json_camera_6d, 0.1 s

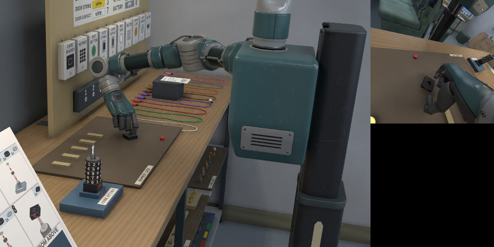R -190 29 1673, 1 92 39, 59 31 -74, 31, tips 16 16 107, 16 79 108, 6 44 74, -10 40 66, -22 39 59. Base. Camera 605, 6 -94 -32
{"arm": {"position": [-0.190, 0.029, 1.673], "rotation": [0.805, -0.238, 0.543, 0.593, 0.306, -0.745], "gripper": 0.031, "thumb": [0.016, 0.016, 0.107], "index": [0.016, 0.079, 0.108], "middle": [0.006, 0.044, 0.074], "ring": [-0.010, 0.040, 0.066], "little": [-0.022, 0.039, 0.059]}, "base": [0.000, 0.000, 0.000]}

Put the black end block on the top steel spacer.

{"arm": {"position": [-0.181, 0.042, 1.674], "rotation": [0.805, -0.238, 0.543, 0.593, 0.305, -0.745], "gripper": 0.031, "thumb": [0.016, 0.016, 0.107], "index": [0.016, 0.079, 0.108], "middle": [0.006, 0.044, 0.074], "ring": [-0.010, 0.040, 0.065], "little": [-0.021, 0.039, 0.059]}, "base": [0.000, 0.000, 0.000]}
